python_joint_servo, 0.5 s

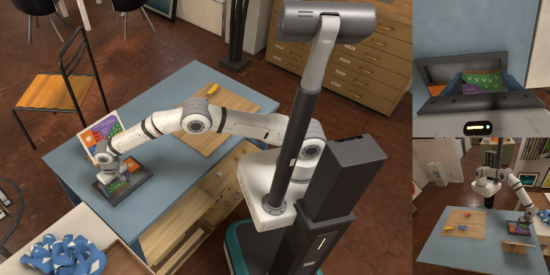R joints -78 68 56 0 56 43, 210 700 35, 0 1 -100, -57 82 1, 90. Torso joints 545. Base. Camera -584 514 1138, 65 -15 -74, -23 -97 0
arm.servo_j([-1.358, 1.185, 0.969, 0.007, 0.979, 0.744])
arm.gripper.move(0.090)
torso.move(0.545)
base.move(0.000, 0.000, 0.000)

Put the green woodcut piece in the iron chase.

arm.servo_j([-1.357, 1.207, 0.937, 0.005, 0.991, 0.745])
arm.gripper.move(0.101)
